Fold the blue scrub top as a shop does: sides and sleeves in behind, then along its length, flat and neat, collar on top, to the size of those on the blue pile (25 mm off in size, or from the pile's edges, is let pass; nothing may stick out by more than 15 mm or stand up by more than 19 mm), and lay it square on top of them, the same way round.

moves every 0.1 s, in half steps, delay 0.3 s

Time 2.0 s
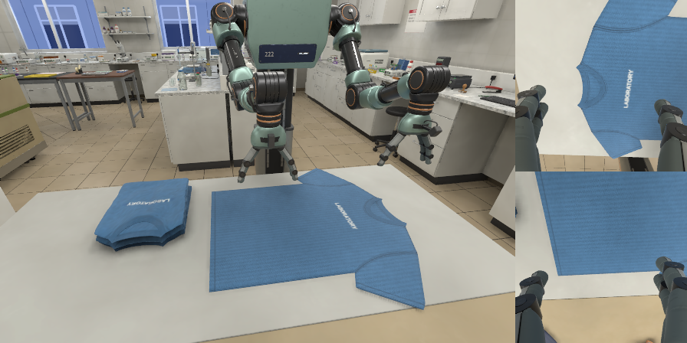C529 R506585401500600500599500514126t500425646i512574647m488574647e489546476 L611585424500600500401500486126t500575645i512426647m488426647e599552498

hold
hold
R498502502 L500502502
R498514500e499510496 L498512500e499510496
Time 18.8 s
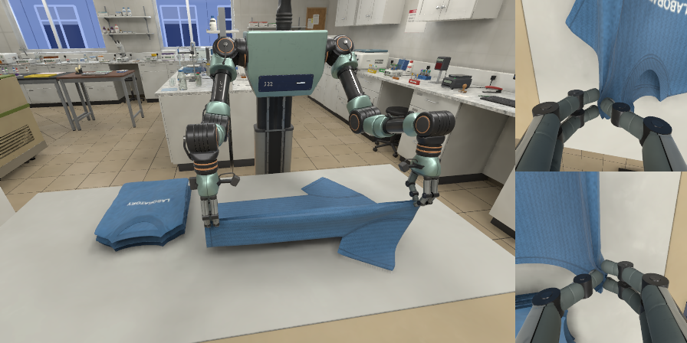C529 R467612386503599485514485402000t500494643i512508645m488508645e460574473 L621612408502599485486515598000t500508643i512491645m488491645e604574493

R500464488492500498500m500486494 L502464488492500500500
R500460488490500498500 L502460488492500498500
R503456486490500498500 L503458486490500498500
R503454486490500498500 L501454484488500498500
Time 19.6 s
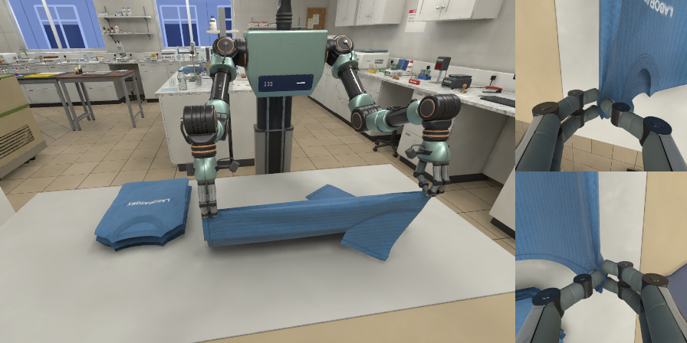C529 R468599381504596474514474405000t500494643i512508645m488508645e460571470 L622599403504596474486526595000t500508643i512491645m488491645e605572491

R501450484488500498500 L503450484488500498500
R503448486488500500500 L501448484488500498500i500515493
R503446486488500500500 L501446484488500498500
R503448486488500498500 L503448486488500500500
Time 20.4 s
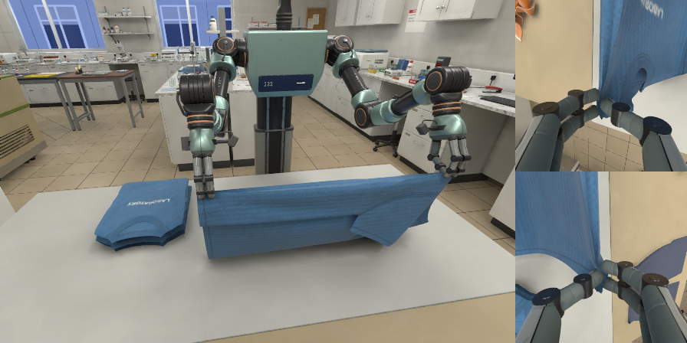C529 R469579373506591458513458410000t500494642i512508645m488508645e460566466 L623579395506591459487542590000t500508643i512491645m488491645e607567486

R503446486488500500500 L503446486488500500500
R503444486488500500500 L503444486488500498500
R503444486488500498500 L503444486488500498500
R501442486488500498500 L503442486488500498500
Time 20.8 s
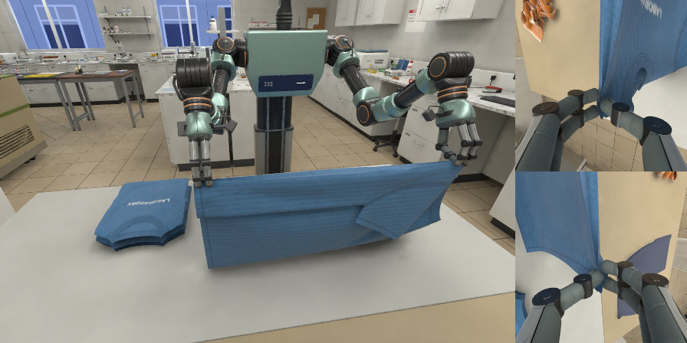C529 R469568369507587452512451414000t500494642i512508645m488508645e459563463 L623568391507587452488549586000t500508643i512491645m488491645e607563484

R501444486488500498500 L502444488488500498500
R503442486488500500500 L503442486488500498500
R502444488488500500500 L503442486488500500500
R502442488488500498500 L503442486488500500500
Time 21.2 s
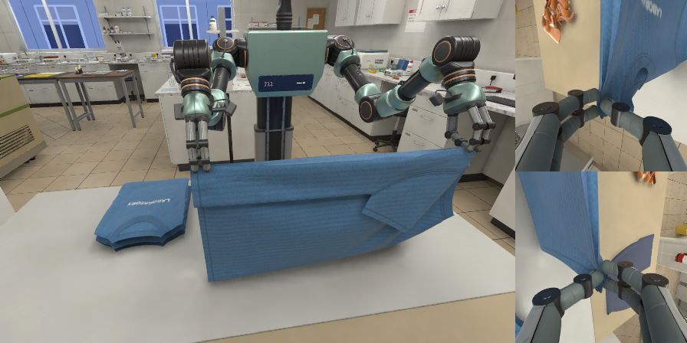C529 R470557366508583445512444418000t500494642i512508645m488508645e460559460 L624558388508583445488556582000t500508643i512490645m488491645e608559481

R500440488488500498500 L502442488488500498500
R500440488488500498500 L500442488488500498500
R500442488488500500500 L500440488488500498500
R503440486488500500500 L502438488488500498500
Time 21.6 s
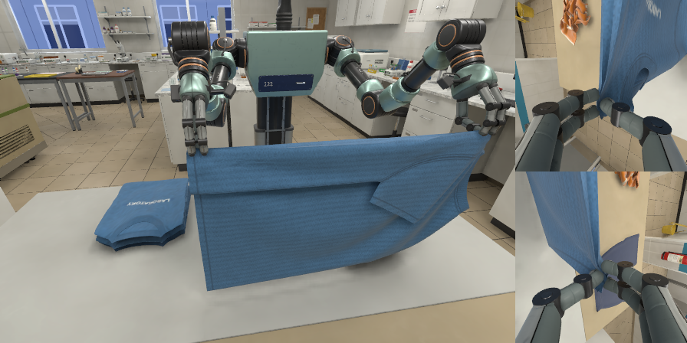C529 R470548363509579439511438422000t500494642i512508645m488508645e461554458 L624548384509579439489562578000t500508643i512490645m488491645e608554478

R502440488488500498500 L502440488488500498500
R502440488488500498500 L502440488488500500500
R500444490490502498500 L502446490490500500500
R500446490490500498500 L502446490490500498500
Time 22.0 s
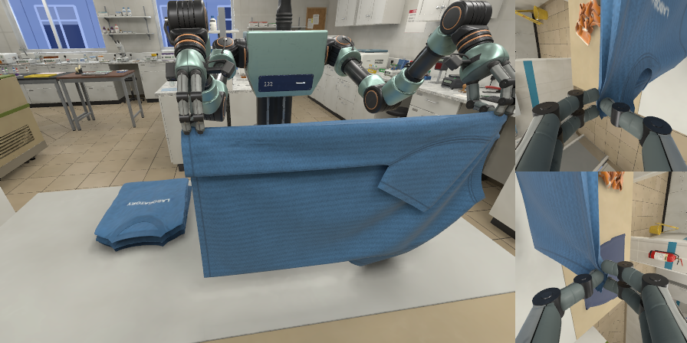C529 R471535359510573432511432428000t500494642i512508645m488508645e461548455 L625534381510573432490568572000t500508643i512490645m488491645e608548475

R502452492490500498500 L502452492490500498500
R501458494492500500500 L501458494492500498500
R501462496492500500500 L501462496492500498500
R501466496494500499500 L503466496492500498500
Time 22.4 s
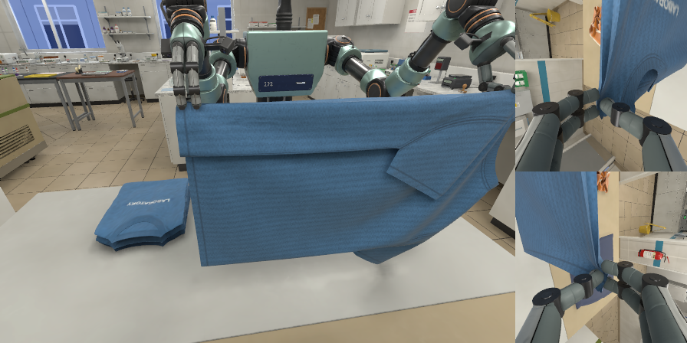C529 R471523356511568427509426433000t500494642i512508645m488508645e462542452 L625523377510568427491574567000t500508643i512490645m488491646e608542473

R500472498494500499500 L503472496
R500476498 L500476498496500499500
R500482500496500499500 L500482500
R500484500 L500486502496500499500
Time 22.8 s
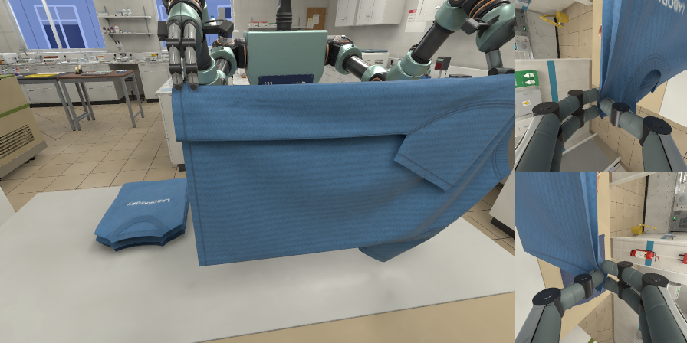C529 R472515354511564424509423437000t500494642i512508645m488508645e463538451 L626515376511564424491577563000t500508643i512490645m488491646e608538471

L502492502
hold
R499498504 L501496504
L499496504
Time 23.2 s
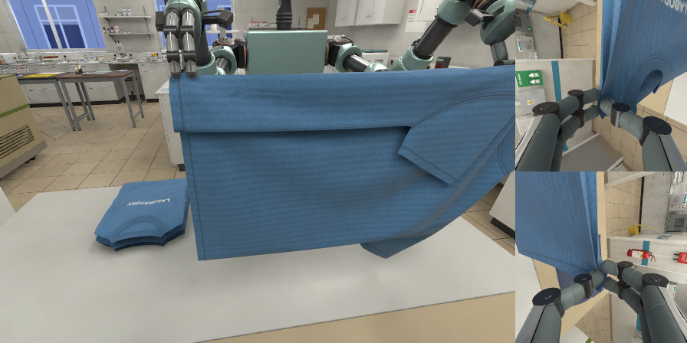C529 R472512353511562422509422439000t500494642i512508645m488508645e463536450 L626512375511562422492578561000t500508643i512490645m488491646e608536471

hold
hold
hold
R497498504
hold
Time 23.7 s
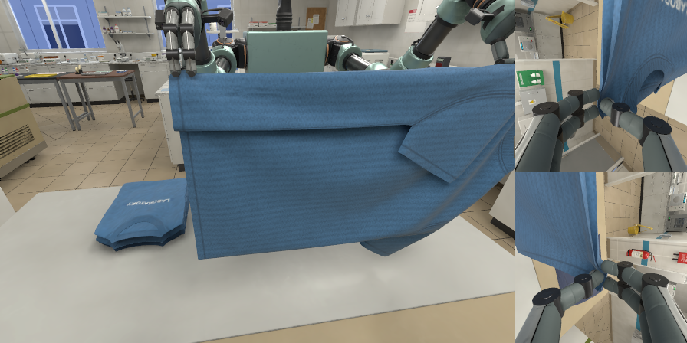C529 R472511353511562422509421439000t500494642i512508645m488508645e463536450 L626512375511562422492579561000t500508643i512490645m488491646e608536471

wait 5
R498500508 L501500506
R498504512 L500504510502500500500
R497510516 L499510516
R498512518502500500500 L496514520
R498518522 L498520522502500500500
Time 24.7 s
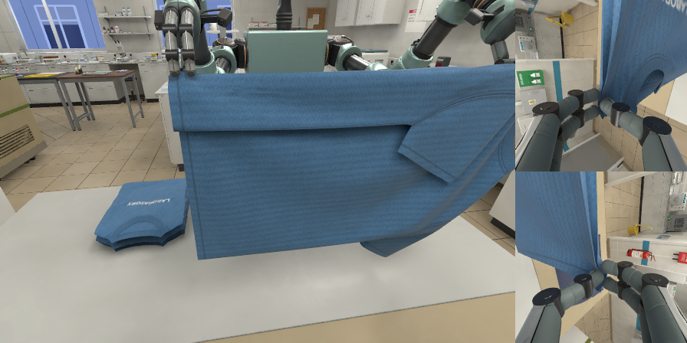C529 R471512353511562422509421439000t500494642i512508645m488508645e463536451 L626512375511562422492579561000t500508643i512490645m488491646e608536471

R497522526504500501500 L497522526504500501500
R494528531504500501500 L496526530504500501500
R495532536504500501500 L495532536504500501500
R495536538506500501500 L494536540506500501500
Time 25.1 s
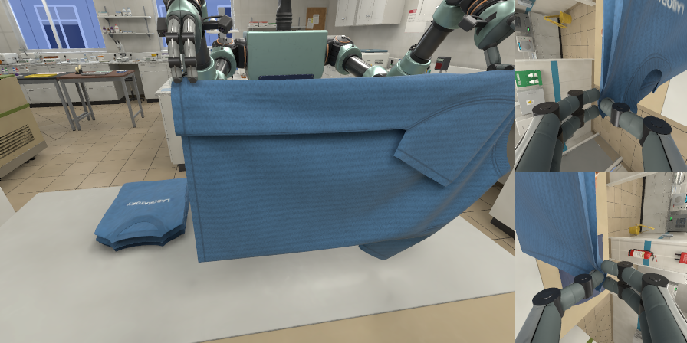C529 R471515356511563423509422438000t500494642i512508645m488508645e462540452 L625515378511563423492578562000t500508643i512490645m488491646e608540472

R494538542506500501500 L496540542506500501500
R493542544506500501500 L495542544506500501500
R493544544506500501500 L495542544506500501500
R493542544506500501500 L493542544508500502500
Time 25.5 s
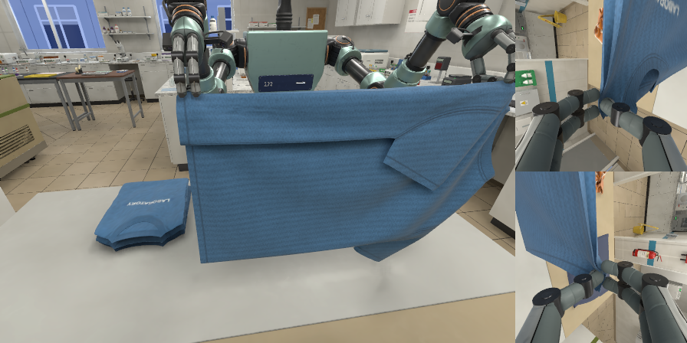C529 R470522362511565425509424436000t500494642i512508645m488508645e460547454 L624522384511565425491576565000t500508643i512490645m488491646e609547475

R493542544506500499500 L493544544
R493544546508500500500 L495544544506500501500
R493544546508500502500 L495544546506500501500
R493542544506500501500 L495542544508500502500
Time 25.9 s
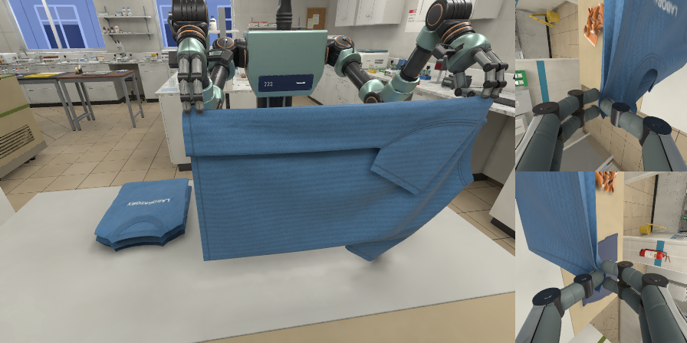C529 R469531371510568427510427433000t500494642i512508645m488508645e456556459 L623531392510568428491573568000t500508643i512490645m488491646e611556480

R493544544506500501500 L495546544508500502500
R493544544506500501500 L493542544506500501500
R493544544506500501500 L493544546506500501500
R493544546508500502500 L495544546506500501500
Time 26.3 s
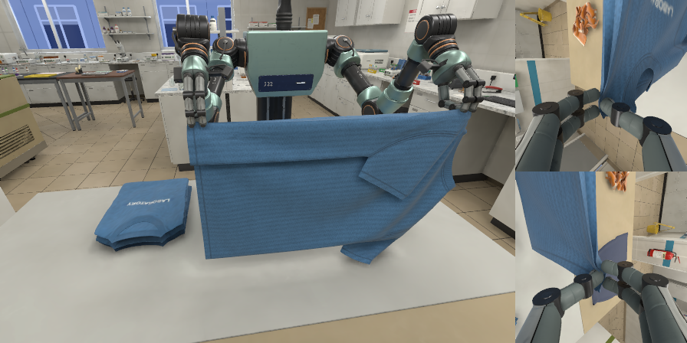C529 R468541380510572431510430429000t500494642i512508645m488508645e451563465 L622541401510572431490570571000t500508643i512490645m488491646e613564487

R493542544508500502500 L495544544506500501500
R495544544506500499500 L495544544508500502500
R493544544506500499500 L493544544508500502500
R493546546506500501500 L495544544506500499500
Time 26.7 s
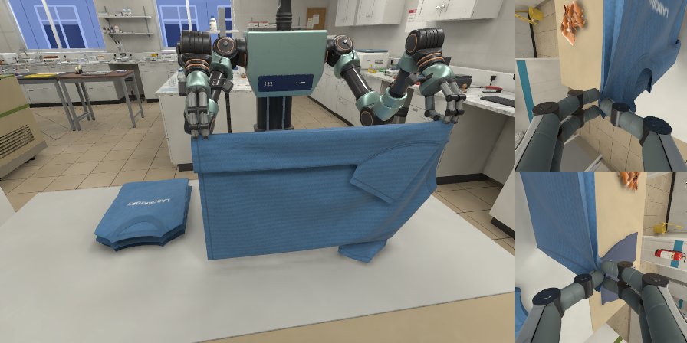C529 R466550388509574434510433426000t500494642i512508645m488508645e446570472 L621550410509574434490567574000t500508643i512490645m488491645e615571495

R493544546506500501500 L493544544506500499500
R493542544506500501500 L495542544506500501500
R493542544508500502500 L495544544508500502500
R493544544508500500500 L495544544506500501500
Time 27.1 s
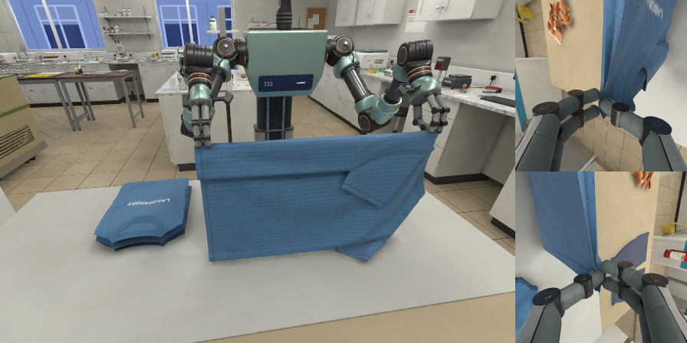C529 R465560397509577437511437423000t500494642i512508645m488508645e440575481 L619560418509577437489563577000t500508643i512490645m488491645e618577504

R493544544506500499500 L493544544506500501500
R493544544506500501500 L493544544506500501500
R493542544506500501500t500516491 L493542544506500501500
R494538540506500501500 L496538540506500501500
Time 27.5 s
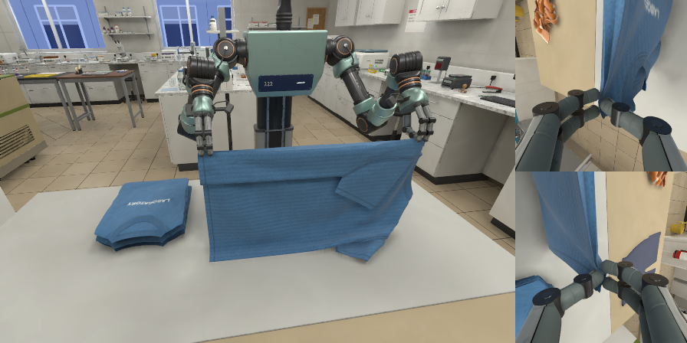C529 R464569405508580441511440420000t500494642i512508645m488508645e434578490 L618569427509580441489560579000t500508643i512490645m488491645e620582514

R495536536506500501500 L497536536506500501500
R496530530 L498530530506500501500
R495526526504500499500 L496526528
R495522524 L497520524502500500500
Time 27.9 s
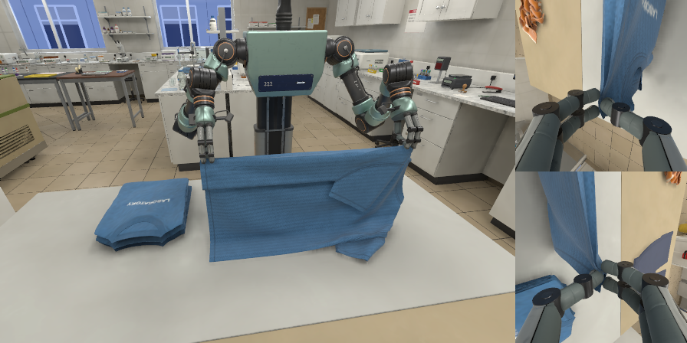C529 R463578414508583444511444418000t500494642i512508645m488508645e427580500 L617578435508583444489556582000t500508643i512491645m488491645e623584525

R496516520502498500500 L498518520502500500500
R497512516502498500500 L499512514
R498508510502500500500 L500508510502500500500
hold
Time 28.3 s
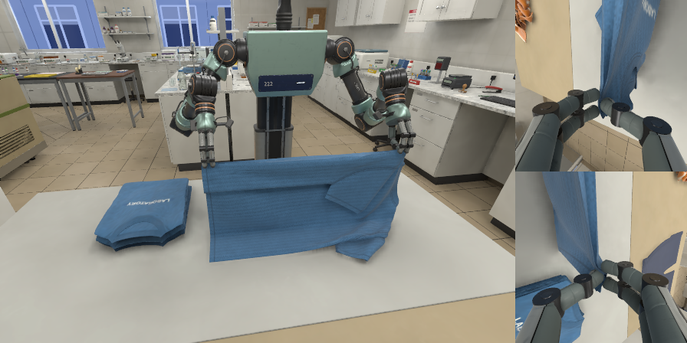C529 R462584418508584446511446417000t500494642i512508645m488508645e422579506 L616584440508584446488554583000t500508643i512491645m488491645e625585532

hold
hold
hold
hold
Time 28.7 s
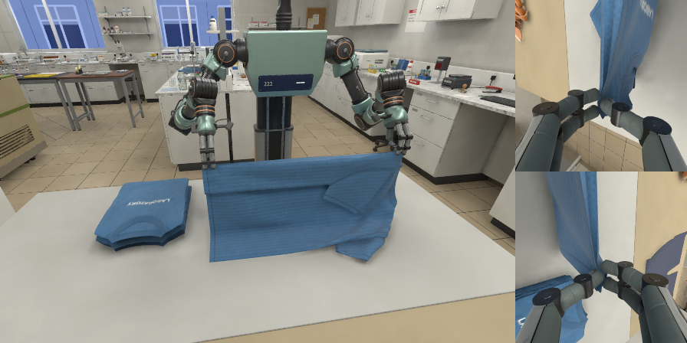C529 R462586421508585447512447416000t500494642i512508645m488508645e421579508 L616586443508585448488553584000t500508643i512491645m488491645e626585535

hold
hold
hold
hold
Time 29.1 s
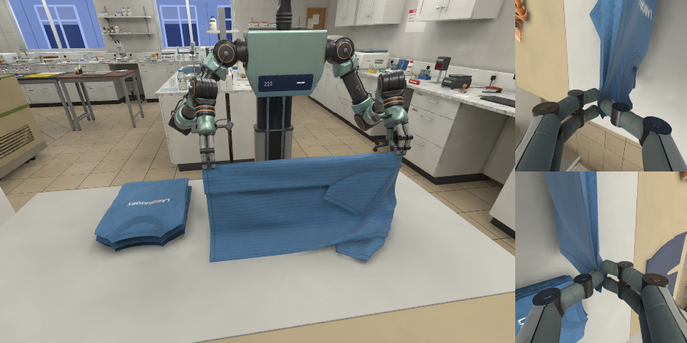C529 R462586421508585448512447416000t500494642i512508645m488508645e421579508 L616586443507585448488553584000t500508643i512491645m488491645e626585535

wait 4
B495500500
B482500500
B465500500
B452500500
B446500500
B446500500
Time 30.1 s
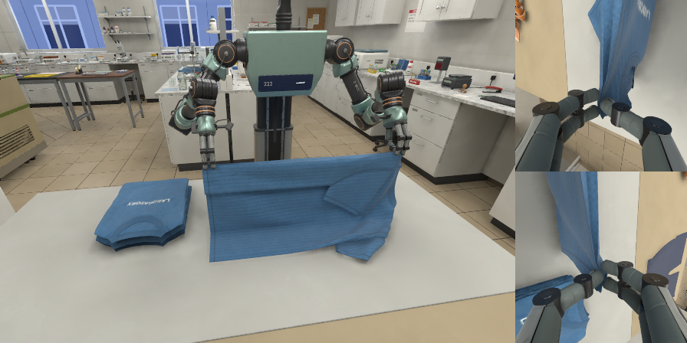C529 R462587423508585448512448416000t500494642i512508645m488508645e420579511 L616587445507585448488552584000t500508643i512491645m488491645e626585537

B456500500
B473500500
B489500500
hold
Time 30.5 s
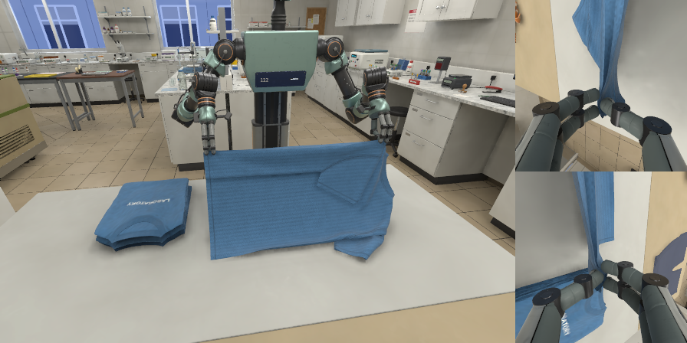C529 R458585448508584447512446416000t500494642i512508645m488508645e417578532 L612585470508585447488553584000t500508643i512491645m488491645e623585558

hold
hold
hold
hold
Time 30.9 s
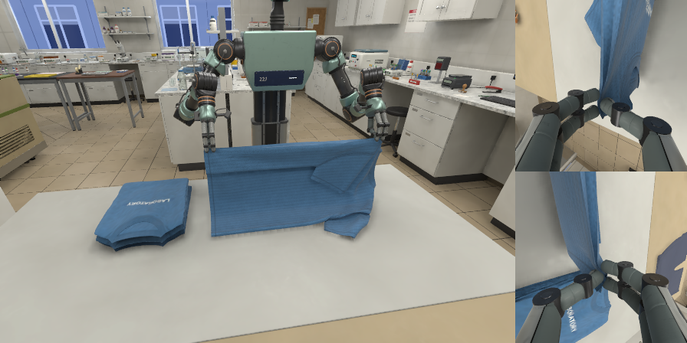C529 R458586451508585448512447416000t500494642i512508645m488508645e417579538 L612586472507585448488553584000t500508643i512491645m488491645e621585565

hold
hold
R500500498
hold
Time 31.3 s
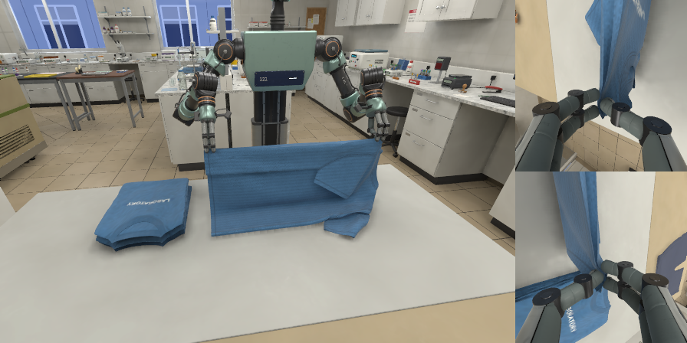C529 R458586451508585447512447416000t500494642i512508645m488508645e416579538 L612586473508585448488553584000t500508643i512491645m488491645e622585565

hold
hold
hold
R499502504 L499502506
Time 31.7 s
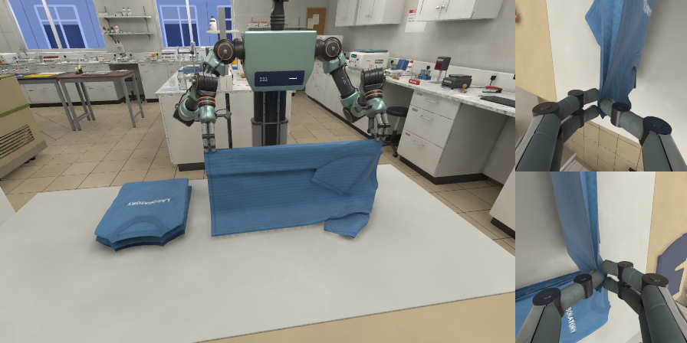C529 R458586451508585448512447416000t500494642i512508645m488508645e417579538 L612586472507585448488553584000t500508643i512491645m488491645e621585565

R499508506 L498508508
R498516512 L500516512
R496522518502500500500 L498522518502500500500
R497530524 L497530524
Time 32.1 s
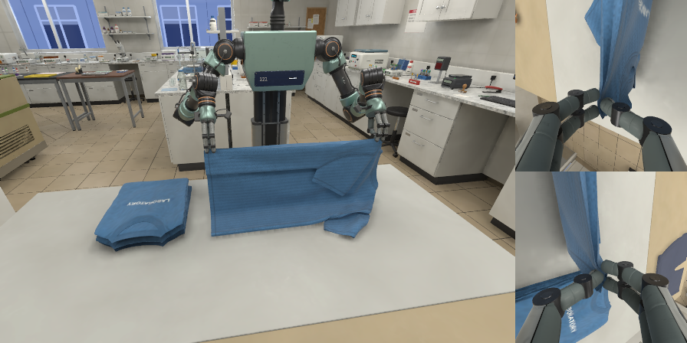C529 R458587451508585448512447416000t500494642i512508645m488508645e416579539 L612587473507585448488553584000t500508643i512491645m488491645e622585565

R497534526502500500500 L499536526502500500500
R496542528502500500500 L498542530502500500500
R496544530502500500500 L498544532502500500500
R495546534504500501500 L495546534504500501500
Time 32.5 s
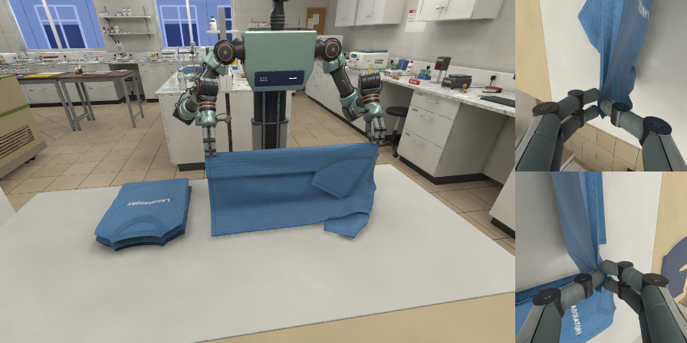C529 R457592455507585448512448415000t500494642i512508645m488508645e415579543 L611592476507585449488552585000t500508643i512491645m488491645e622585570

R495544534 L495546536
R495546534504500501500 L495546536504500501500
R495544534 L497544536
R495544536504500501500 L497542536502500500500
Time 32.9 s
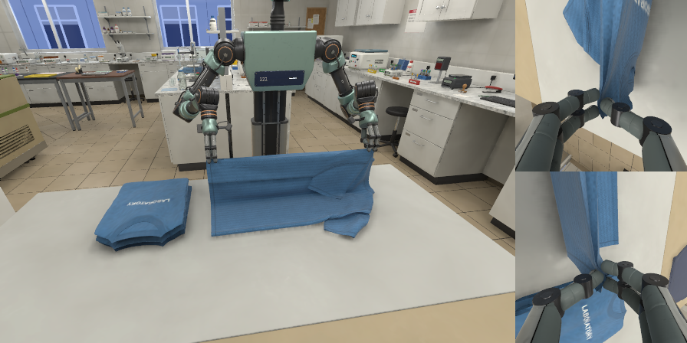C529 R457602461507586450512450414000t500494642i512508645m488508645e412578551 L610602483507587451488550586000t500508643i512491645m488491645e622585580

R495542536 L495542536504500501500
R495540534502500500500 L495540536
R495542536502500498500 L495542536504498501500
R495540536504498499500 L495540538
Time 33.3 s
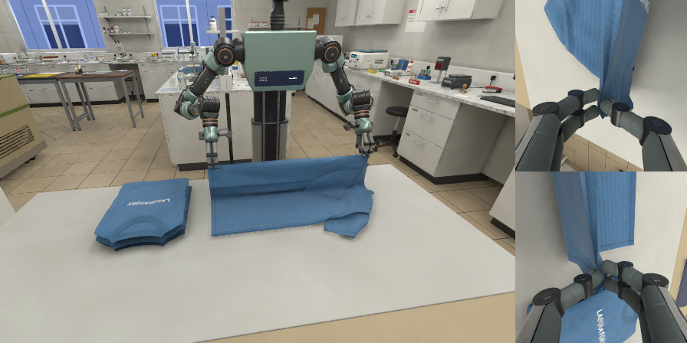C529 R456611467507588452512452413000t500494642i512508645m488508645e411578560 L610611490507587452488548587000t500508643i512491645m488491645e622584591

R495538536504498501500 L495538538502500500500
R495538536504500501500 L495538538502500500500
R495536538 L497536536504500501500
R495536538502500500500 L497538538504500501500
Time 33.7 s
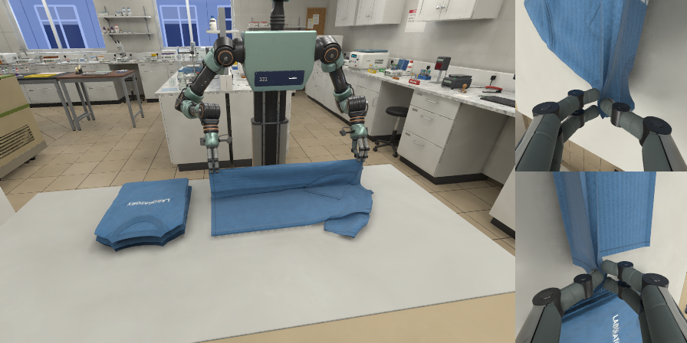C529 R455620474507589454513454412000t500494642i512508645m488508645e410576568 L608620497507589454487546588000t500508643i512491645m488491645e619583599

R495534536502500500500 L495536536504500501500
R496532532504500501500 L495532534
R494528529 L496526530502500500500
R495522526502500500500 L497522526502500498500
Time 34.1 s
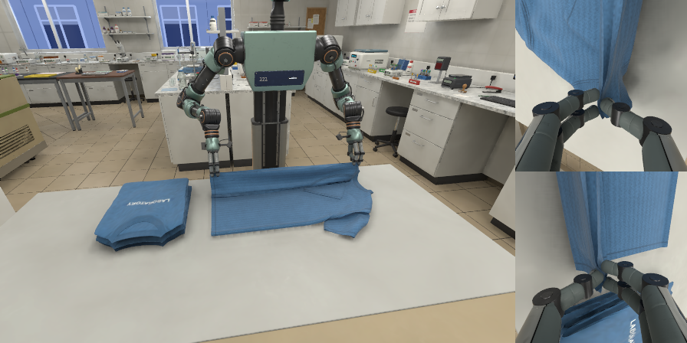C529 R454628481507589456513455412000t500494642i512508645m488508645e410575576 L608628504506590456487544589000t500508643i512491645m488491645e618581607

R498518522502500500500 L498518522
R499512516 L497512516502500500500
R498508510 L498508512
R499504506
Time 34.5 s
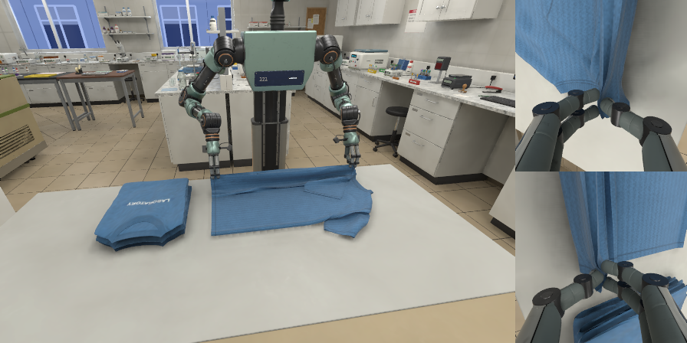C529 R453633487506590457513457411000t500494642i512508645m488508645e411574581 L607633510507590458487543589000t500508643i512491645m488491645e615579613

hold
hold
hold
hold
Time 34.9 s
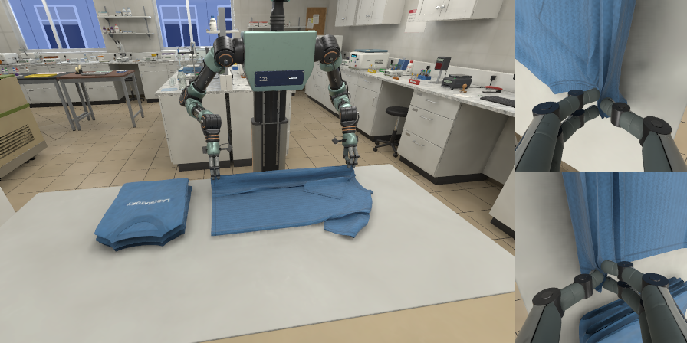C529 R452635489506590458513457411000t500494642i512508645m488508645e412573583 L606635512506591458487542590000t500508643i512491645m488491645e614578615

hold
R502498498 L502500500
L502500498
R500500498
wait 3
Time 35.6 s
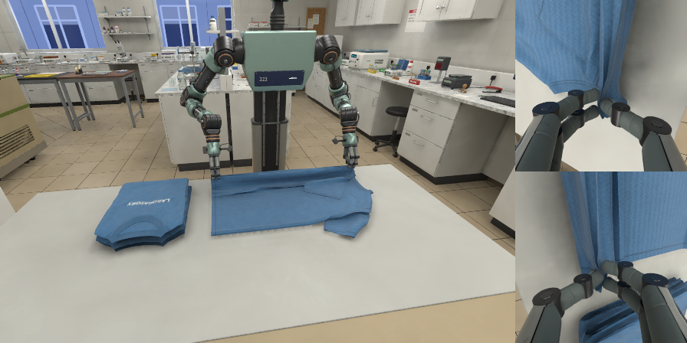C529 R453635489506590458513457411000t500494642i512508645m488508645e413574583 L607635512506591458487542590000t500508643i512491645m488491645e614578614

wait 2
R499500506 L499502506
R498504512 L498506510
R498508518 L499508516
R497512524 L498512522
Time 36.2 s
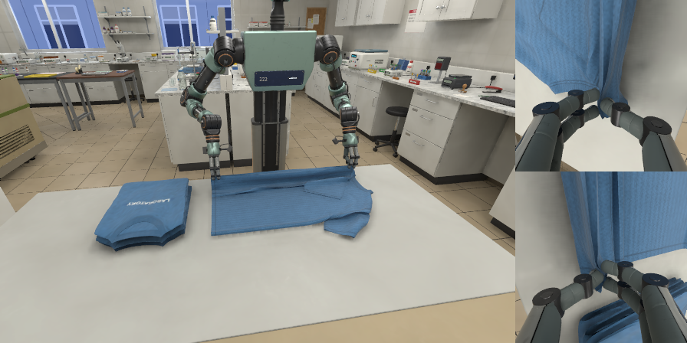C529 R453635489506590458513457411000t500494642i512508645m488508645e413574583 L607635512506591458487542590000t500508643i512491645m488491645e614578614

R496514528 L497516526
R494516529502500500500 L497518528
R494516529 L497516526
R496516528 L497516524
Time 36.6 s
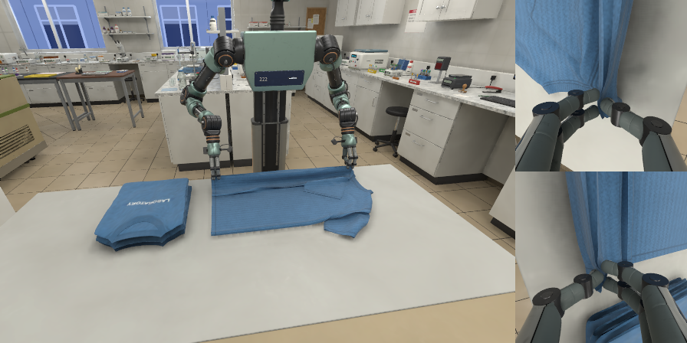C529 R452637492506590458513457411000t500494642i512508645m488508645e412572586 L606637515506591458487542590000t500508643i512491645m488491645e614577617

R497516526 L498516522
R498514522 L498516522
R496514522 L498514518
R496514520 L498514518
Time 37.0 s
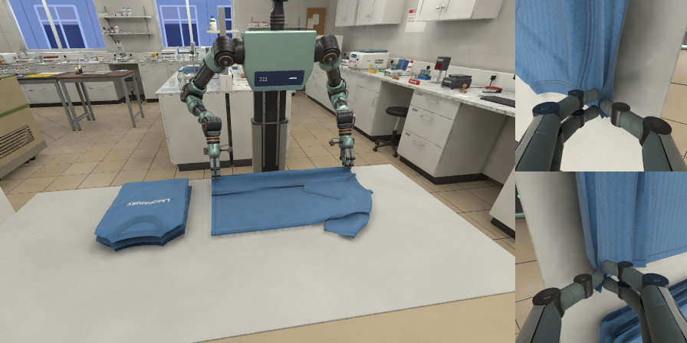C529 R451641498506591458513458410000t500494642i512508645m488508645e412569590 L605641520506591458487542590000t500508643i512491645m488491645e612575621

R496514518 L497514514
R497512514 L498512512
R498508510 L500508508
R501504506 L501504506
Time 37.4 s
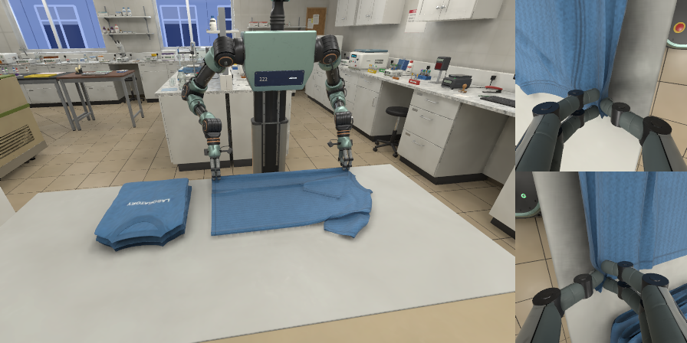C529 R451644502506591458513458410000t500494642i512508645m488508645e412568594 L605644524506591458487542590000t500508643i512491645m488491645e611573624

hold
R500500502
L500500500
hold
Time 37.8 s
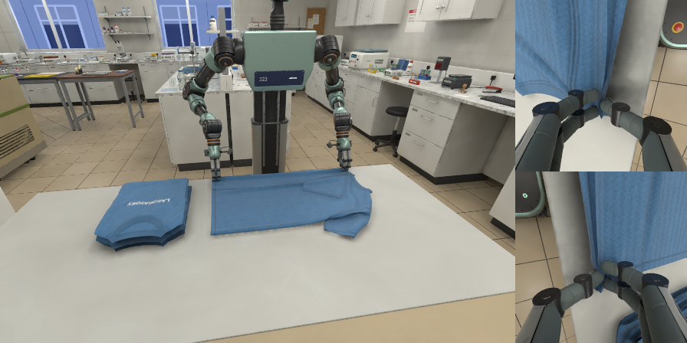C529 R450646504506591459513458410000t500494642i512508645m488508645e413567596 L605646525506591458487542590000t500508643i512491645m488491645e610572626

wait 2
Rt500515492i500486494
Rt500509495i500492496m500492496 Lt500490495i500509496m500509496
R500498500t500498501i500501500m500501500 L500498500t500501500i500500499m500500499
Rt500490503i500507502m500506502 Lt500508502i500495501m500494501
R500498500t500489503i500507502m500507502 Lt500509503i500494501m500493501
Rt500490502i500507501m500506501 Lt500509503i500494502
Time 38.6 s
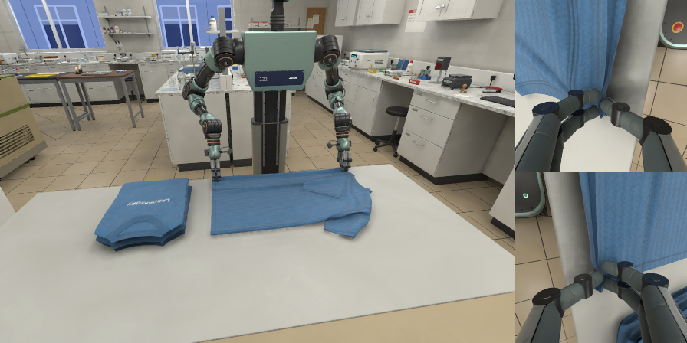C529 R450646504506591459513458410000t500494643i512508645m488508645e413567596 L605646525506591458487542590000t500508643i512491645m488491646e609572626

Rt500496501i500503500m500503500 Lt500503501i500497501m500497501
Rt500499500i500501500
Rt500498500i500503500m500503500 L500498500t500502500i500497500m500497500
R500498500
